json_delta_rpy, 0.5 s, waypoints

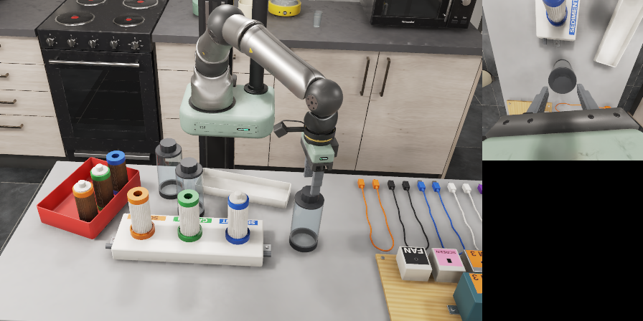R 618 297 204, 0 0 -100, -98 -18 0, 56. Base. Camera 1514 161 911, -81 -3 -59, -5 100 2

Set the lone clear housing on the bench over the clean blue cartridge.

{"arm": {"position": {"x": 0.4, "y": -0.7, "z": -36.3}, "rotation": {"roll": 0.0, "pitch": 0.0, "yaw": -0.1}}}
